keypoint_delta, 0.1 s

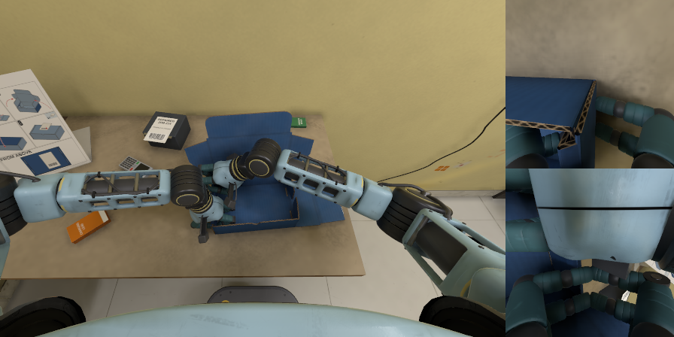R -130 526 298, -70 71 10, -72 -69 -6, 0, tips 19 -3 103, 19 6 106, -19 5 106, -19 -5 106. L -103 602 218, 15 99 1, -98 15 -8, 5, tips 19 12 107, 19 -10 106, -19 -9 105, -19 12 109. Base. Head 0 56. Camera 600, 0 83 56, 100 0 0

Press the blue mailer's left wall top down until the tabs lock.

R503510500499501502499501502t500503498i500486487m500488488r500512488 L500499501504500500495502499t500498499i500507493m500507494r500495498 B500500500
